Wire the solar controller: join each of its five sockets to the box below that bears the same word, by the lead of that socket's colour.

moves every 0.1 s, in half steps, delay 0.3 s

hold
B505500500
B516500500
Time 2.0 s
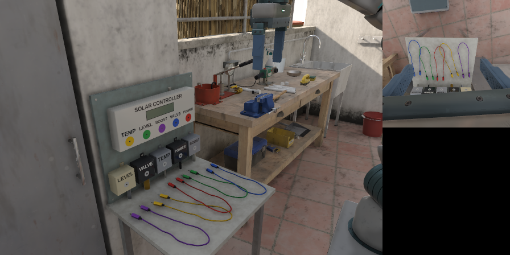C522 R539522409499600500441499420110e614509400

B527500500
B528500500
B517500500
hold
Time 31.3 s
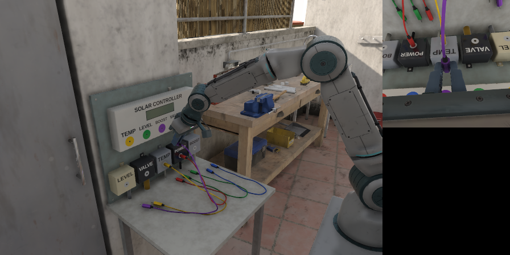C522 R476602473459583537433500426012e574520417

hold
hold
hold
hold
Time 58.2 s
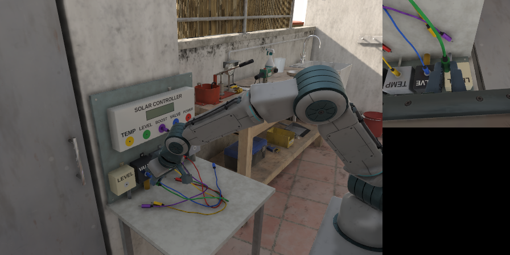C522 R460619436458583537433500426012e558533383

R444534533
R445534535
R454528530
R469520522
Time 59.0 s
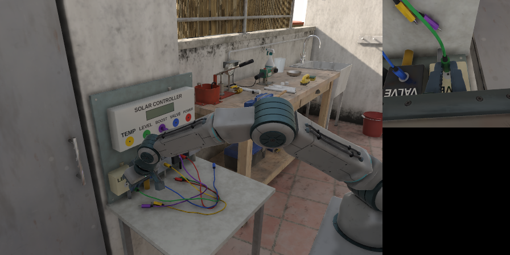C522 R439632446459583537433500426012e540552393

hold
R495500505
R490502509
R488504511
R488502511
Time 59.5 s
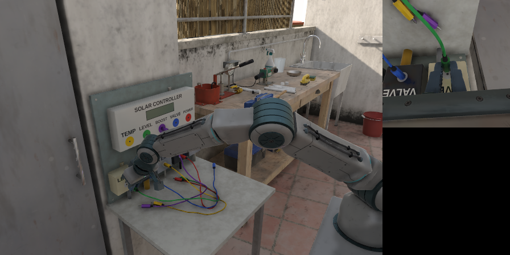C522 R438632446458583537433500426012e539553394

R486498512
R485498514
R482498517
R482498519
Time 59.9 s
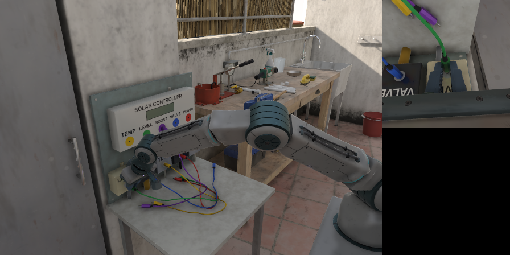C522 R436633448458583537433500426012e538555396

R478498520
R476498520
R478498520
R478498520
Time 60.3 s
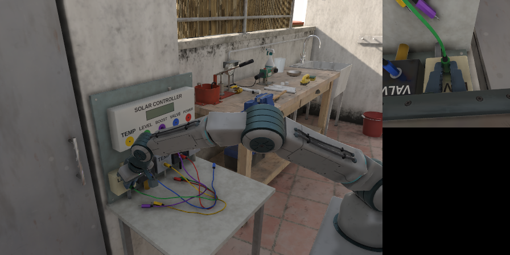C522 R433633451460584537433500426012e535558399

hold
hold
R485498514504500507500
R492496508
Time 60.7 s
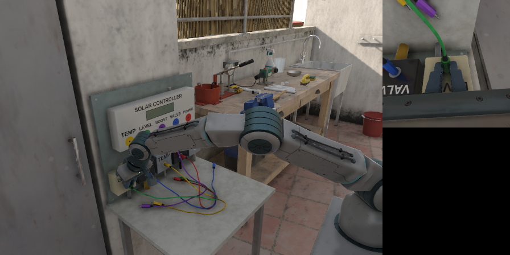C522 R433633451461585536433501426012e534560400

R499496502
R504496499
R505496497503500503500
hold
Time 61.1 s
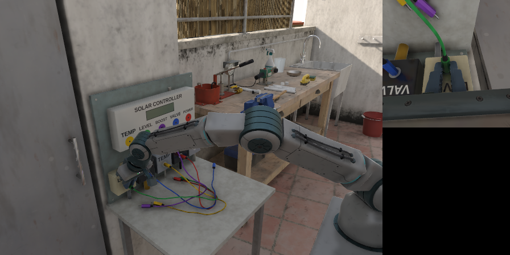C522 R433633451460584536433500426012e535559400

R504496499
R504496499
R503496497500500500516
R503496497
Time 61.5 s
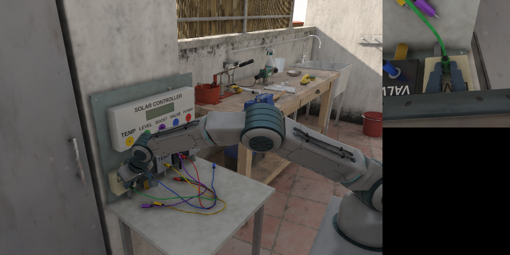C522 R433633451458583537433500425012e536558399

R502496500
R499500502
hold
R500500502
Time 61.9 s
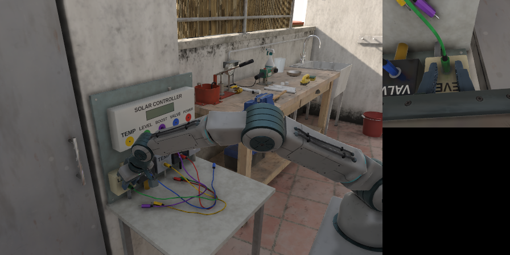C522 R433633451458583537433500425028e536557398

R501500504
R502498501
R509486494
R519470487
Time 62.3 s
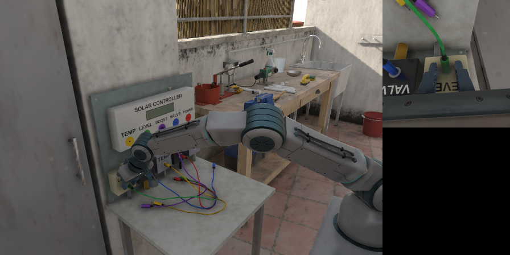C522 R433633451458583537433500425028e536558398

R535460483
R547458482
R552464485
R551472489
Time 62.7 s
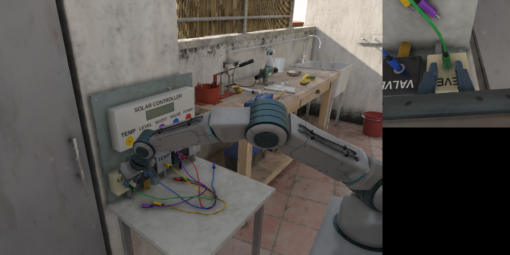C522 R436629449458583537433500425028e538555397

R552476493
R554474495
R555472496502500501500
R554474501
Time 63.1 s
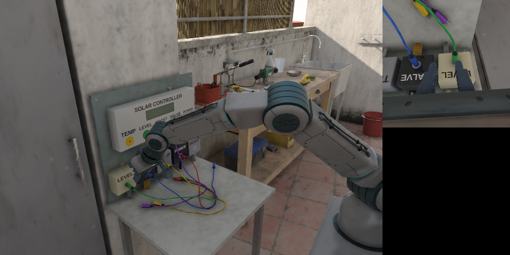C522 R447622446458583537434500425028e546543393

R552476501
R550476504500500502500
R551478506502498501500
R551476508502498501500
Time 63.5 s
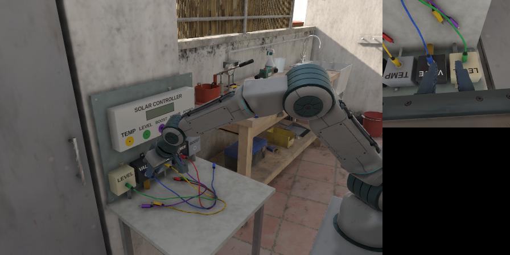C522 R458616446457582538434500425028e556534390

R552478512502500501500
R551480514503500503500
R548482517503498503500
R544484520
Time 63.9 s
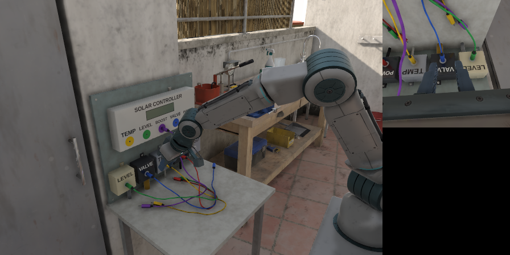C522 R469611447456581538434500425028e565526390

R543488524503498503500
R542492529503498503500
R539496533503498503500
R534502537505498503500
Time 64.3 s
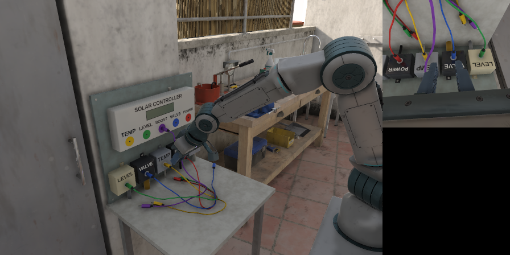C522 R479607451453579539435500424028e575520392

R529510540505498505500
R522516540503498505500
R515524542
R508530541503498503500
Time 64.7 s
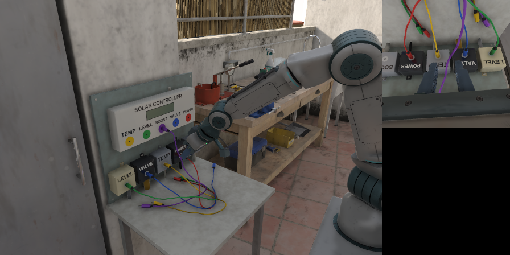C522 R486607457451577541436500423028e581517395

R502536541503498503500
R499540537503498503500
R495542536
R489544532500500502500
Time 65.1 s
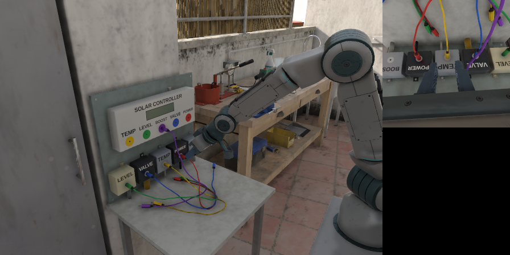C522 R490612466448574542437500422028e580517402

R487544530500500502500
R485548531
R483552531500498502500
R481556530
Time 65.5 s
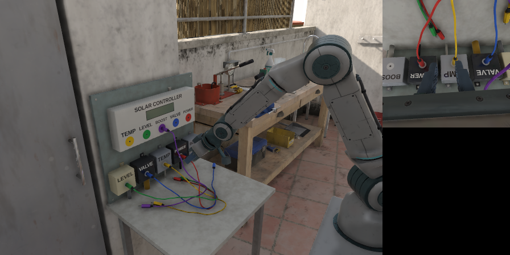C522 R488622475446573543438500422028e574520410

R477562531
R472566530
R478558526
R486540518
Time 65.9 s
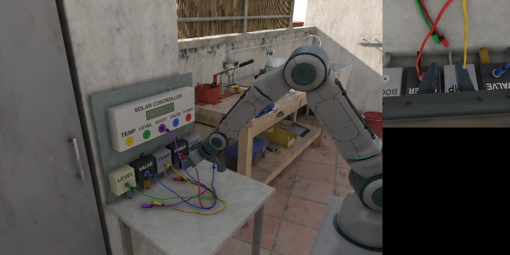C522 R484633481445572543438500421028e566526418

R492518508
hold
hold
hold
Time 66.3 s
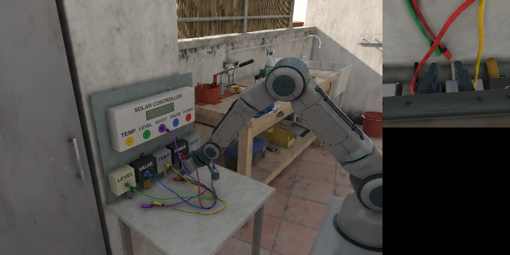C522 R480644486445572542438500421028e557534425

hold
R487504507
R472510513
R462516520502500500500
R458518521
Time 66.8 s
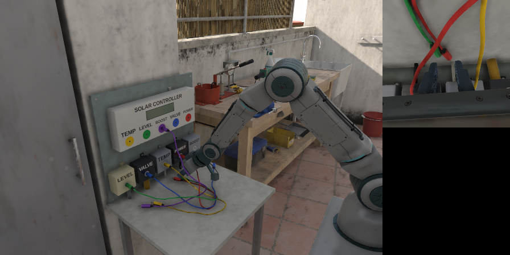C522 R480644486445572543438500421028e557535426

R467522517
R480524511
R493520504
R504516499
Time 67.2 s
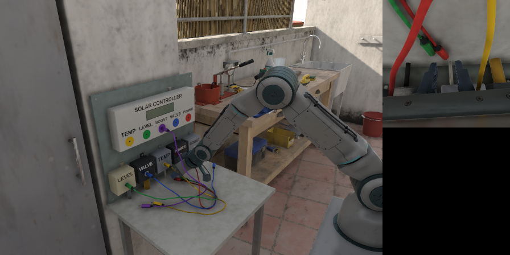C522 R472648490446572543438500421028e552540427

R513510495
R519504493
R513500495
hold
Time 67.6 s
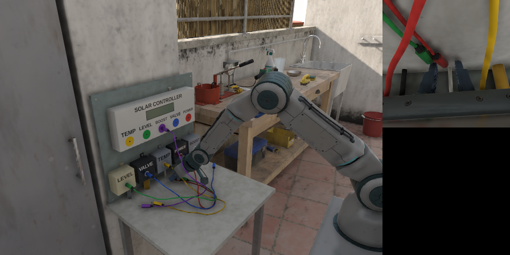C522 R471652491445572543438500421028e549544429

hold
R500500500500500500472
hold
hold
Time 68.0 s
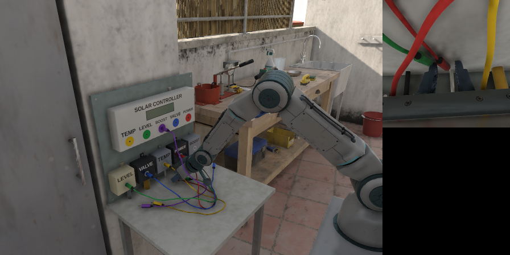C522 R473652490445572543438500421028e550543429

hold
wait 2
R512490491
R525478483
R534464481
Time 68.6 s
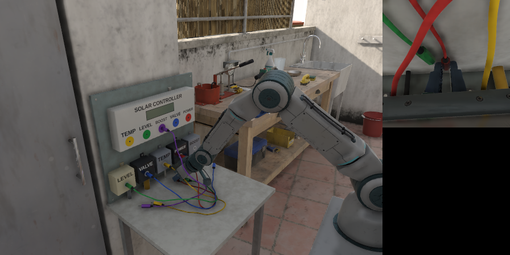C522 R473652490445572543438500421013e550543428

R535458483
R534456487
R533454492498502500500
R531452498
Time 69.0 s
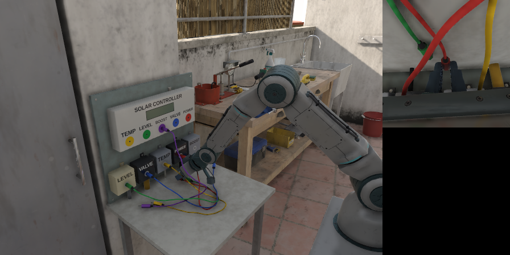C522 R477648487445572543438500421013e553538426

R529452501
R526452504500500498500
R524450506
R523450511
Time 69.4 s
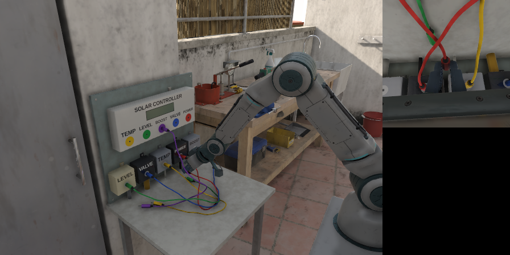C522 R483639485445572543438500422013e562530424

R524452513500502500500
R522452515
R521450517
R521450519
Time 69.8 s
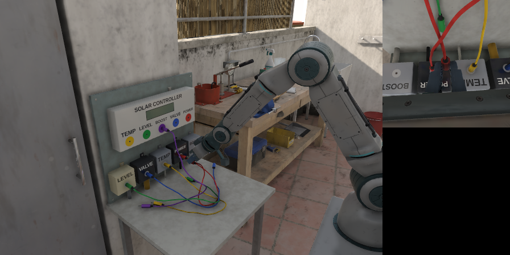C522 R489629486446572543438500422013e571523423

R519450520
R516452521500502500500
R517454525
R515454525
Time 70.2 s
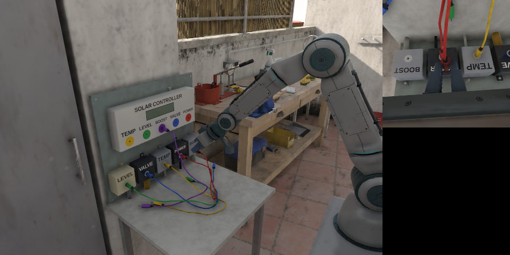C522 R494617490446572543437500422013e580519423

R513456528
R510458531500502498500
R506462533
R501468537
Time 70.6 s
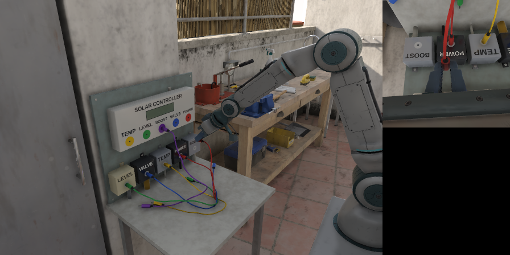C522 R497608495447572544436500423013e587516424

R498478542
R489494538
R485508531
R490508517
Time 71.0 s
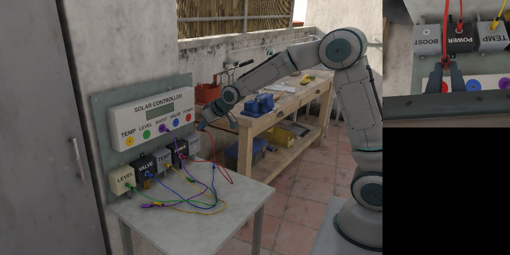C522 R499599501448573544436500423013e590516427

hold
R500498500
hold
hold
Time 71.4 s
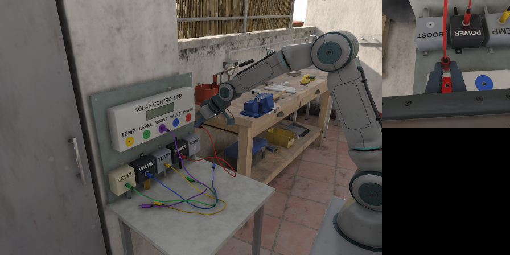C522 R497599509448573544436500423013e588518431

hold
hold
R497490503500502500500
R494480508500504500500
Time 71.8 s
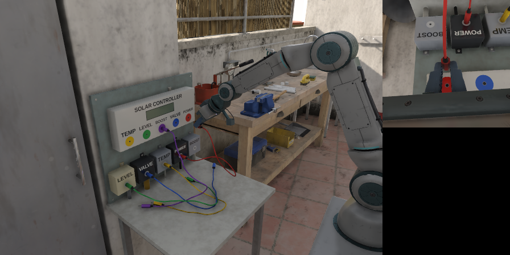C522 R497599509448573544436500423013e588518431

R490476511
R490476511500504500500
R490478511
R490482511500502500500
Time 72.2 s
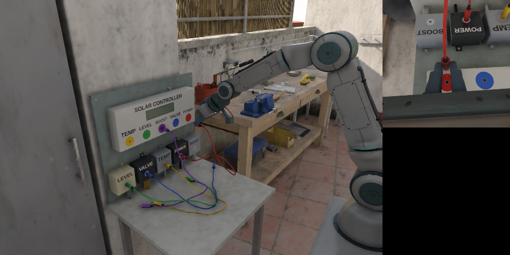C522 R496597509448573545435500424013e588518431

R490490511
R490496511
R488500509
R486500512
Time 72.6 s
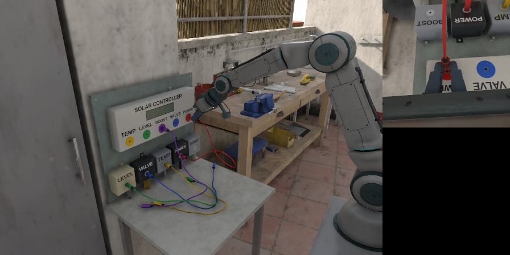C522 R494593511449573546433500425013e586518431

R485500514
R484500518
R481500521
R479500522
